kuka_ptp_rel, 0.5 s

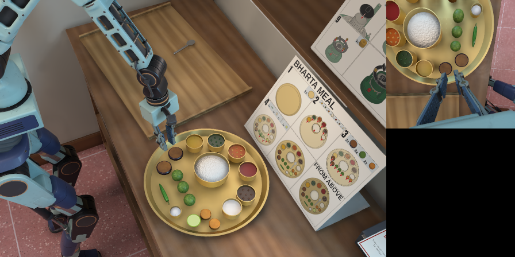R joints 21 36 -13 113 8 26 32, 427 -262 77, 5 -11 -99, -94 -34 -1, 22. Torso joints 407. Base. Camera 181 -1020 1151, 25 56 -79, 91 -41 -1

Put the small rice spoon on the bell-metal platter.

PTP_REL {A1 -7.81, A2 0.38, A3 5.35, A4 -1.84, A5 -4.13, A6 1.75, A7 -4.56}
